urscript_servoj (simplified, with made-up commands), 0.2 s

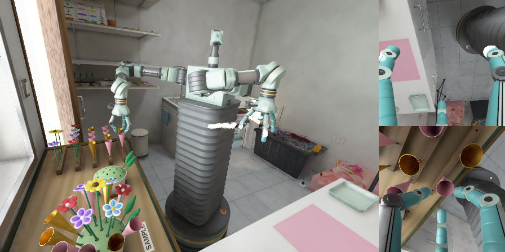R joints 98 51 -112 106 -116 86 48, 483 -288 181, 3 0 -100, -95 32 -3, 46, tips 0 -31 147, 27 15 147, -27 15 147. L joints 94 -11 72 139 30 124 97, 254 400 326, 0 0 -100, 0 -100 0, 142, tips 0 82 147, 71 -41 147, -71 -41 147. Torso joints 451. Base. Camera 1004 574 591, -75 -55 -36, -61 79 8
right: servoj([1.7081, 0.8924, -1.9544, 1.8492, -2.0282, 1.5033, 0.8362])
right: rq_move(173)
right: set_thumb([0.000, -0.031, 0.147])
right: set_index([0.027, 0.015, 0.147])
right: set_middle([-0.027, 0.015, 0.147])
left: servoj([1.6370, -0.1934, 1.2536, 2.4302, 0.5265, 2.1570, 1.6908])
left: rq_move(0)
left: set_thumb([0.000, 0.082, 0.147])
left: set_index([0.071, -0.041, 0.147])
left: set_middle([-0.071, -0.041, 0.147])
set_torso([0.451])
set_base([0.000, 0.000, 0.0000])

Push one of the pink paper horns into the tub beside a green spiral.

right: servoj([1.7007, 0.8994, -1.9596, 1.8179, -2.0035, 1.5094, 0.7927])
right: set_thumb([0.000, -0.032, 0.147])
right: set_index([0.027, 0.015, 0.146])
right: set_middle([-0.026, 0.015, 0.146])
left: servoj([1.6353, -0.1932, 1.2543, 2.4292, 0.5274, 2.1577, 1.6913])
set_base([0.000, 0.000, -0.0005])
